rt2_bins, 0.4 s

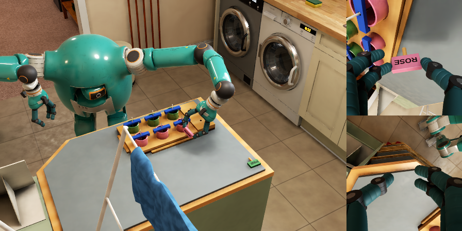R 379 -154 149, -6 6 -100, -86 50 9, 31, tips 0 -25 146, 12 24 147, -12 23 147. L 471 444 117, -7 -54 -84, 76 52 -39, 48, tips 0 34 147, 12 -37 146, -12 -26 147. Base. Camera 1636 279 1120, -78 6 -62, 9 100 -2

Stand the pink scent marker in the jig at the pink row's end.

0 128 128 128 128 128 128 190 128 128 128 128 128 128 128 128 128 108 139 128 144 97 36 187 128 128 128 128 128 128 128 128 128 128 128 128
